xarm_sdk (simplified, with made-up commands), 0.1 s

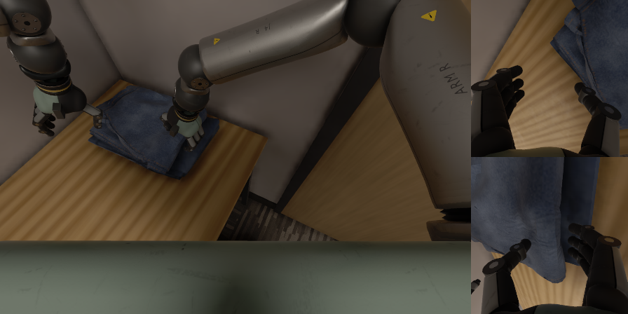R 505 176 892, 18 35 -92, -42 -82 -39, 62, tips 0 -41 145, 23 39 147, 0 39 147, -23 39 146. L 475 434 982, 3 37 -93, 27 -90 -34, 86, tips 0 52 145, 23 -51 147, 0 -51 147, -23 -51 147. Base. Head 0 60. Camera 122 2 1429, 49 0 -87, 0 -100 0
right.set_servo_cartesian([505.0, 175.8, 891.9, -156.8, -0.2, -27.3])
right.set_gripper_position(416)
right.move_thumb(0.0, -40.6, 144.8)
right.move_index(23.0, 38.8, 146.6)
right.move_middle(0.0, 38.8, 146.6)
right.move_ring(-23.0, 38.9, 146.3)
left.set_servo_cartesian([475.3, 434.4, 982.5, -159.7, -7.4, 14.0])
left.set_gripper_position(577)
left.move_thumb(0.0, 52.1, 144.7)
left.move_index(23.0, -51.1, 146.7)
left.move_middle(0.0, -51.3, 146.7)
left.move_ring(-23.0, -51.3, 146.9)
base.move(0.0, 0.0, 0.0)
head.move(0.1, 60.3)

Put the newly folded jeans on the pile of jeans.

right.set_servo_cartesian([507.0, 180.0, 876.9, -156.7, -0.3, -27.3])
right.set_gripper_position(443)
right.move_thumb(0.0, -42.8, 144.7)
right.move_index(23.0, 40.9, 146.4)
right.move_middle(0.0, 40.8, 146.4)
right.move_ring(-23.0, 40.4, 146.3)
left.set_servo_cartesian([475.0, 434.9, 982.4, -159.8, -7.4, 14.0])
left.set_gripper_position(580)
left.move_index(23.0, -50.8, 146.7)
left.move_middle(0.0, -52.0, 146.6)
left.move_ring(-23.0, -51.4, 146.8)
